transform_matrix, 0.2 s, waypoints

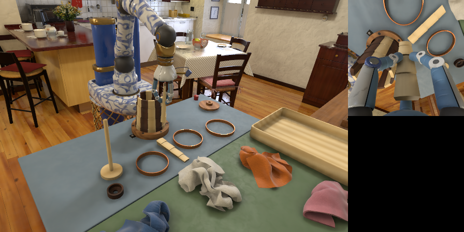R 513 -68 208, 1 0 -100, 35 -94 0, 16, tips 0 -15 146, 14 8 147, -15 8 147. Base. Camera 1162 -596 598, -65 58 -49, 65 76 4
matrix: 0.938 0.347 0.011 0.513 0.347 -0.938 0.004 -0.068 0.011 0.000 -1.000 0.208; gripper: 0.016; thumb: 0.000 -0.015 0.146; index: 0.014 0.008 0.147; middle: -0.015 0.008 0.147
base: 0.000 0.000 0.000

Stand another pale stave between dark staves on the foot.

matrix: 0.859 0.513 0.012 0.496 0.512 -0.859 0.014 -0.019 0.018 -0.006 -1.000 0.208; gripper: 0.001; thumb: 0.000 -0.012 0.145; index: 0.007 0.009 0.145; middle: -0.002 0.001 0.140
